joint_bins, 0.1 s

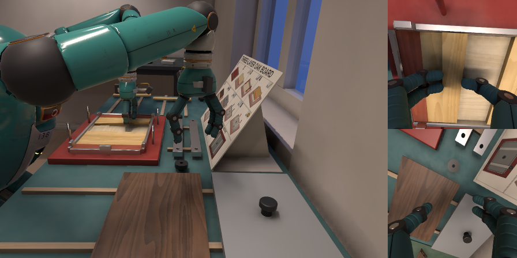R joints 110 71 -60 86 95 -104 16, 569 -279 952, 1 -2 -100, 90 43 0, 71, tips 0 -45 145, 12 44 146, -12 44 147. L joints 138 55 -101 125 -76 68 -2, 382 68 854, -1 1 -100, -8 -100 -1, 27, tips 0 22 129, 12 -22 130, -12 -22 131. Torso joints 366. Base. Camera 492 -827 1178, 12 92 -36, 99 -12 4

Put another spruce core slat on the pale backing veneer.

128 128 128 128 128 128 128 144 128 128 128 128 128 128 128 128 128 128 128 128 128 128 128 128 25 128 130 129 128 128 128 128 127 128 128 128 128 128
